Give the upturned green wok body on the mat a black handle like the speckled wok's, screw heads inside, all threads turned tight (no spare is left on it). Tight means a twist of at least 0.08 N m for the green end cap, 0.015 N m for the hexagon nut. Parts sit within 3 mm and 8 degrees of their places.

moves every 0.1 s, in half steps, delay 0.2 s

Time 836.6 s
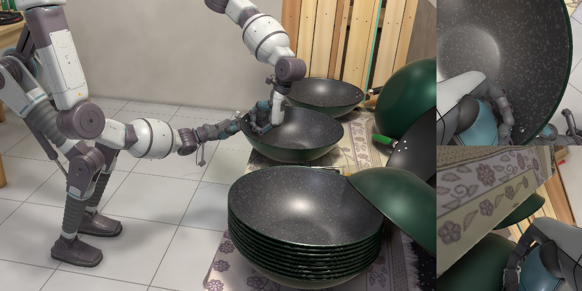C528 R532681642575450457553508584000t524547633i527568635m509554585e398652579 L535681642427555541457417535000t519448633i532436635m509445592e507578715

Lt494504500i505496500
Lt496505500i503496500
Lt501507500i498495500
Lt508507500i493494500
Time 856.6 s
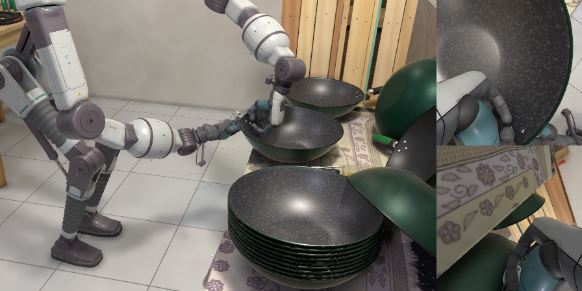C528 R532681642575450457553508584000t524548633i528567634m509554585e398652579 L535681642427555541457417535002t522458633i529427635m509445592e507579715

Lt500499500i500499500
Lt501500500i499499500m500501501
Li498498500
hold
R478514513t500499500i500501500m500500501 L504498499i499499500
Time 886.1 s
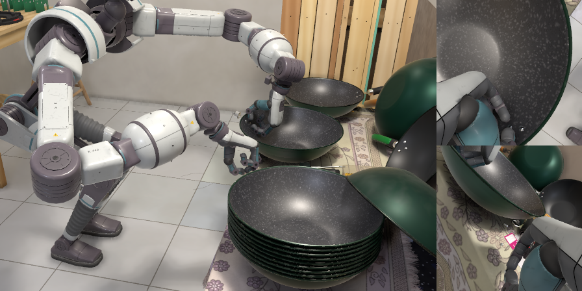C528 R529694567509599493595494529000t524547634i528568636m509556579e408648493 L534681643427555541457417535003t524459633i526424635m509446593e523613736

R510506500507502503500
hold
Li499500501
hold
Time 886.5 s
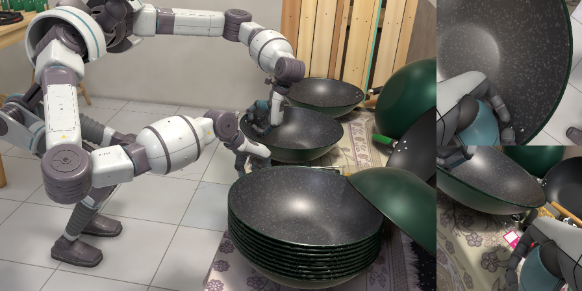C528 R532696567503600501596497527000t524547634i527568636m509556581e411649494 L534681643427555541457417535003t524459633i526424635m509446593e523613736

Li500501500
R500502500
R500502498
hold
hold
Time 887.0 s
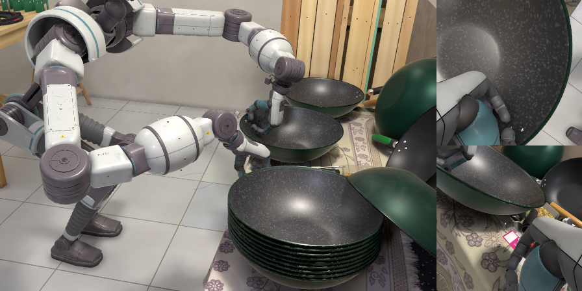C528 R532696567504600501596496527000t524547634i527568636m509556581e411649494 L534681643427555541457417535003t524459633i527425635m509446593e523613736

hold
R500502500
hold
R500504500 Li499499500
hold
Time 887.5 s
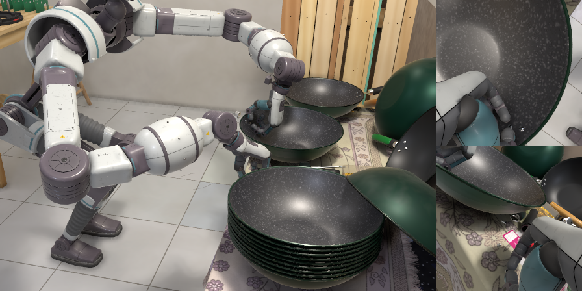C528 R532697567504600501596496527000t524547634i527568636m509556581e411649494 L534681643427555541457417535003t524459633i527425635m509446593e523613736

R500504500
hold
R500504500
R500504500
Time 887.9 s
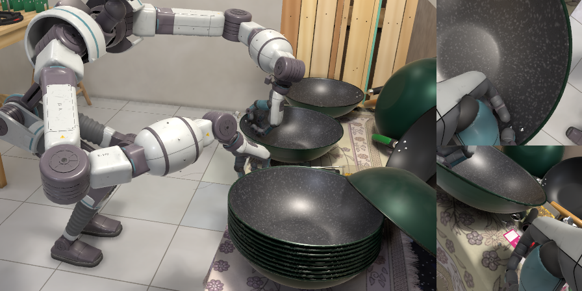C528 R532697567504600501596496527000t524547634i527568636m509556581e411650495 L534681643427555541457417535003t524459633i527425635m509446593e523613736

R500504500
hold
R500502500
R500504500
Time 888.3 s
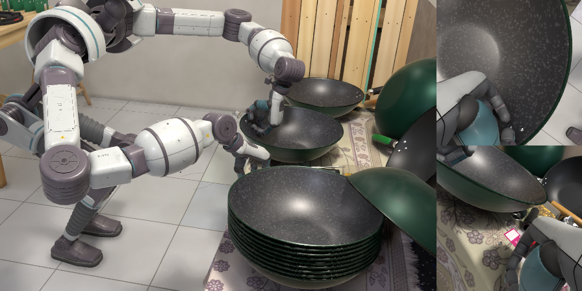C528 R532698567504600501596496527000t524547634i527568636m509556581e410650495 L534681643427555541457417535003t524459633i527425635m509446593e523613736

R500504500
R500504500
R500504502
R500504502
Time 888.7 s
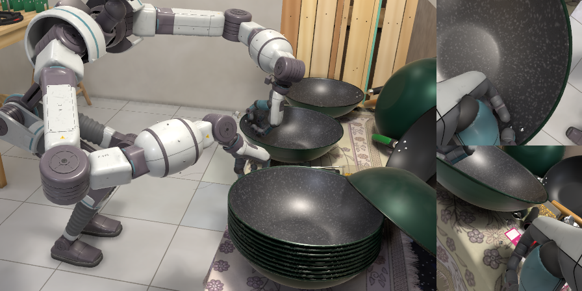C528 R532699567504600501596496527000t524547634i527568636m509556581e410650495 L534681643427555541457417535003t524459633i527425635m509446593e523613736

R500504500
R500500500m500499501
Ri501496498
hold
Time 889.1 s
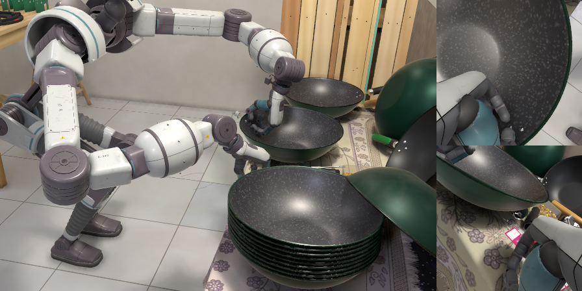C528 R532699567504600501596496527000t524547634i527568636m509555581e410650495 L534681643427555541457417535003t524459633i527425635m509446593e523613736

Rm500500499
L500500500
hold
Rt500503499i500497498
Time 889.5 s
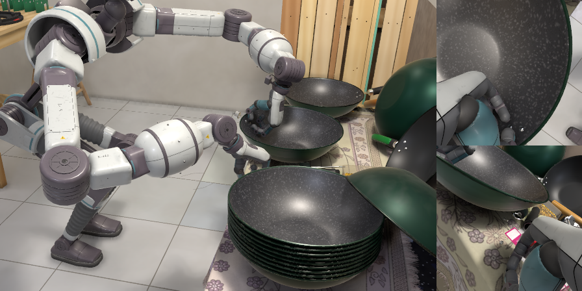C528 R532699567504600501596496527000t524547634i528568636m509555581e410650495 L534681643427555541457417535003t524459633i526425635m509446593e523613736

Rt500501499i500499499 Li499500501
Rt500499500i500501500 Li500500501
hold
Rt500499500
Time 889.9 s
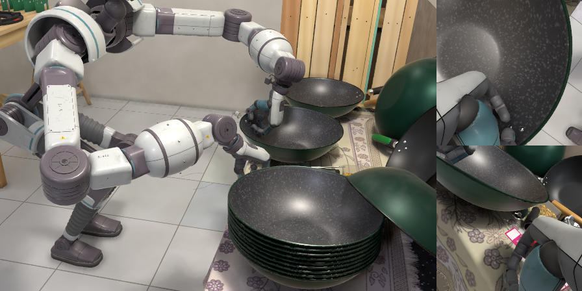C528 R532699567504600501596496527000t524546633i527568636m509555581e410650495 L534681643427555541457417535003t524459633i526425636m509446593e523613736

Rt500496500i499505500m500499505
Rt500495500i499506500m500500507
Rt500497500m500500508
Rm500500507
